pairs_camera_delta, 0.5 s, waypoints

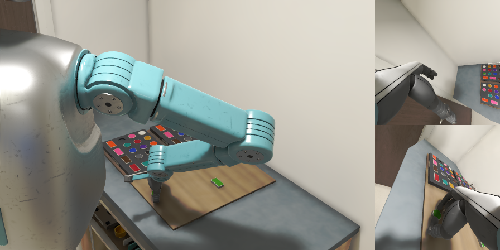R -94 206 1257, -2 86 51, -8 -51 86, 11, tips 17 27 107, 17 64 108, 7 43 74. L -321 -410 1127, -3 86 51, -10 51 -86, 96, tips 15 12 123, 21 -106 124, 4 -106 125. Base. Camera 830, 3 -86 -51

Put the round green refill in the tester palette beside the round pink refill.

R: position x=+0 y=-8 z=-2 grip=-11 thumb thumb_x=+0 thumb_y=+6 thumb_z=-3 index index_x=+1 index_y=-6 index_z=-3 middle middle_x=+0 middle_y=+0 middle_z=-6 | L: position x=+0 y=+0 z=+0
